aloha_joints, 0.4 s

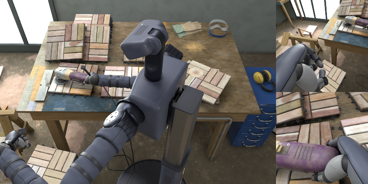R joints 22 11 -28 75 -24 -71 134, 645 -235 69, 65 16 -74, 8 -99 -14, 38, tips 14 12 127, 20 72 125, 3 58 126, -12 58 122, -28 60 109. L joints 50 87 -55 99 123 -53 -13, 472 379 323, -16 -44 -88, -94 34 0, 0, tips 18 -37 106, 19 -56 108, 6 -44 74, -10 -40 66, -21 -39 60. Torso joints 829. Base. Camera -261 698 1380, 32 -58 -75, -88 -48 1
[0.866, 1.527, -0.968, 1.727, 2.147, -0.923, -0.230, 0.00, 0.018, -0.037, 0.106, 0.019, -0.056, 0.108, 0.006, -0.044, 0.074, -0.010, -0.040, 0.066, -0.021, -0.039, 0.060, 0.392, 0.198, -0.497, 1.311, -0.420, -1.232, 2.336, 0.40, 0.014, 0.012, 0.127, 0.020, 0.072, 0.125, 0.003, 0.058, 0.126, -0.012, 0.058, 0.122, -0.028, 0.060, 0.109, 0.829, 0.000, 0.000, 0.000]

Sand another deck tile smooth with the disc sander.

[0.862, 1.536, -0.970, 1.734, 2.156, -0.916, -0.237, 0.00, 0.018, -0.037, 0.107, 0.019, -0.056, 0.107, 0.006, -0.044, 0.075, -0.010, -0.040, 0.066, -0.021, -0.039, 0.060, 0.560, 0.146, -0.534, 1.052, -0.405, -1.110, 2.350, 0.24, 0.016, 0.035, 0.125, 0.020, 0.053, 0.119, 0.005, 0.046, 0.120, -0.012, 0.058, 0.122, -0.028, 0.061, 0.109, 0.830, 0.000, 0.000, 0.000]
